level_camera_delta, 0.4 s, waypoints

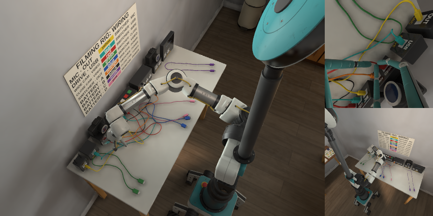R -309 1318 598, -38 91 17, -83 -42 37, 17, tips 0 -29 167, 6 -3 197, -8 -5 197. Base. Camera 1367, 0 85 53, 100 0 0

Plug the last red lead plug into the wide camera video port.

R490499506501501501504t500500500i488512499m510515501 B500500500
